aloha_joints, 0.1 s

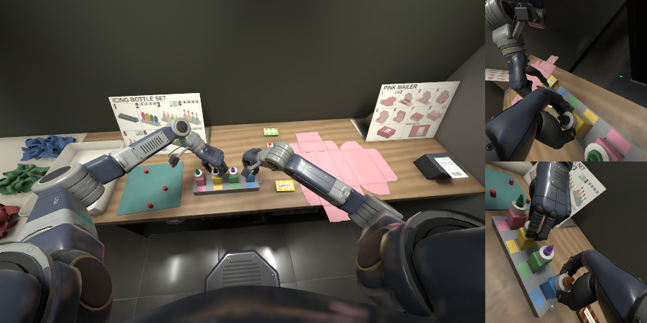R joints 46 44 -89 102 30 -66 25, 475 -68 118, -1 -1 -100, 88 48 -1, 27, tips 14 24 124, 25 66 126, 6 67 126, -10 43 56, -22 42 51. L joints 34 67 -91 70 106 -73 -81, 473 83 118, 0 0 -100, 34 94 0, 27, tips 15 -25 124, 24 -67 126, 6 -67 125, -10 -42 56, -22 -42 51. Torso joints 720. Base. Camera 106 -5 710, 57 -4 -82, -7 -100 0
[0.591, 1.173, -1.588, 1.217, 1.846, -1.267, -1.415, 0.28, 0.015, -0.025, 0.124, 0.024, -0.067, 0.126, 0.006, -0.067, 0.125, -0.010, -0.042, 0.056, -0.022, -0.042, 0.051, 0.803, 0.762, -1.546, 1.783, 0.518, -1.154, 0.428, 0.28, 0.014, 0.024, 0.124, 0.025, 0.066, 0.126, 0.006, 0.067, 0.126, -0.010, 0.043, 0.056, -0.022, 0.042, 0.051, 0.720, 0.000, 0.000, 0.000]

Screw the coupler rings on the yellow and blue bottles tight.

[0.401, 1.219, -1.563, 0.994, 1.898, -1.529, -1.820, 0.12, 0.015, -0.042, 0.120, 0.023, -0.058, 0.123, 0.006, -0.059, 0.122, -0.011, -0.042, 0.056, -0.021, -0.042, 0.051, 0.640, 0.652, -1.460, 1.795, 0.165, -1.421, 0.905, 0.13, 0.016, 0.038, 0.121, 0.023, 0.059, 0.124, 0.006, 0.061, 0.124, -0.010, 0.043, 0.056, -0.021, 0.042, 0.051, 0.720, 0.000, 0.000, 0.000]
